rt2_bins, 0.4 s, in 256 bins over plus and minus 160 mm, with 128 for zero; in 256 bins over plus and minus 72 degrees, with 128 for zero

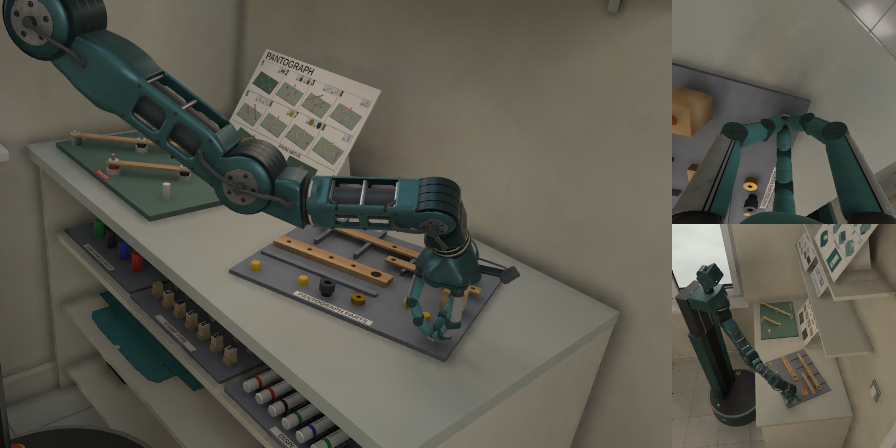R 629 -237 816, 0 0 -100, -87 -50 0, 7, tips 0 -10 152, 12 7 152, -10 6 152. Base. Camera 163 -1002 1393, 31 85 -43, 95 -28 12

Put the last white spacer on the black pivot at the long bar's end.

0 109 187 155 128 128 136 255 128 128 128 128 128 128 128 128 128 128 128 128
